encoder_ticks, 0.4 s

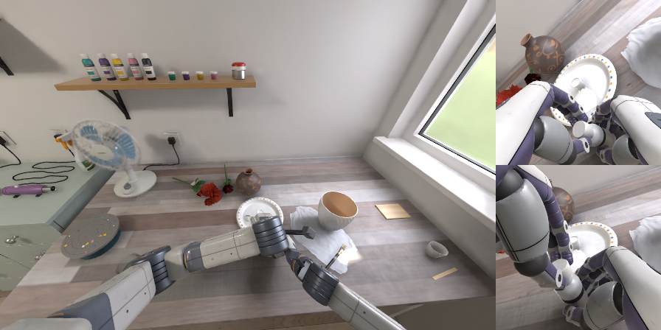R joints 5 39 -49 119 -5 -38 105, 441 -39 44, 20 76 -62, 97 -26 -1, 27, tips 15 25 124, 21 67 126, 4 67 125, -13 60 121, -28 61 109. L joints 39 9 -67 113 5 -109 73, 443 -36 104, -1 0 -100, -100 -9 1, 17, tips 15 -30 124, 23 -62 125, 7 -63 125, -10 -43 56, -22 -42 51. Torso joints 686. Base. Head 4 38. Camera 135 7 661, 79 6 -61, 8 -100 0
2111,2491,1489,3405,1991,1610,3246,27,15,25,124,21,67,126,4,67,125,-13,60,121,-28,61,109,2490,2154,1285,3339,2108,812,2879,17,15,-30,124,23,-62,125,7,-63,125,-10,-43,56,-22,-42,51,686,0,0,2048,2097,2480

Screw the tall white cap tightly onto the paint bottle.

2112,2492,1488,3405,1993,1610,3246,12,17,48,117,21,52,121,4,60,122,-12,58,120,-28,61,109,2491,2152,1285,3339,2109,809,2878,2,16,-45,120,22,-55,123,6,-55,122,-10,-44,56,-21,-41,51,686,0,0,2048,2097,2480
